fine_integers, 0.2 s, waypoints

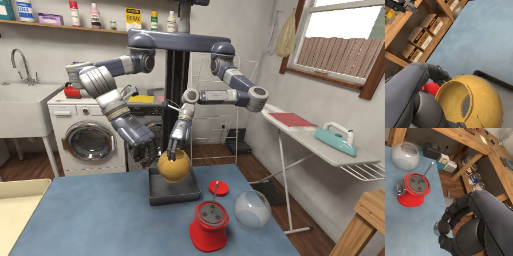R 644 -220 1133, 0 1 -100, 60 80 0, 18, tips 15 31 124, 24 67 125, 6 61 125, -10 43 56, -22 42 51. L 447 -85 1025, 0 0 -100, -88 47 0, 72, tips 16 -5 124, 24 -92 125, 6 -92 125, -10 -43 56, -22 -42 51. Base. Camera 1120 -219 1468, -87 25 -43, 24 97 9
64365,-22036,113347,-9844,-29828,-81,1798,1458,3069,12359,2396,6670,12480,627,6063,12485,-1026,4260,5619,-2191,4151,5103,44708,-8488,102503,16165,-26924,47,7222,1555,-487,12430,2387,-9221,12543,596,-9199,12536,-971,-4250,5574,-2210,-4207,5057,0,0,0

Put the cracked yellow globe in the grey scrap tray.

64400,-22067,113368,-9956,-29753,-37,393,1702,4746,11754,2184,5447,12154,534,5661,12277,-1061,4210,5578,-2131,4083,5121,43849,-8795,101390,16031,-27072,77,5774,1641,-2847,12305,2278,-8050,12574,606,-8111,12524,-980,-4267,5562,-2110,-4031,5197,0,-1,-3
